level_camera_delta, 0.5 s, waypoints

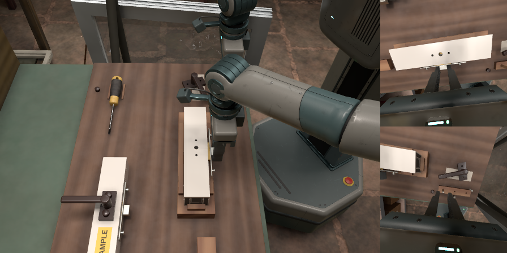R 114 687 671, 0 100 0, -1 0 100, 26. L 84 712 449, 0 100 0, -2 0 100, 23. Base. Camera 790, 2 80 59, 100 -2 0

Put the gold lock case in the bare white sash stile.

R501500500500500500499 L490500501501500501477 B500500500
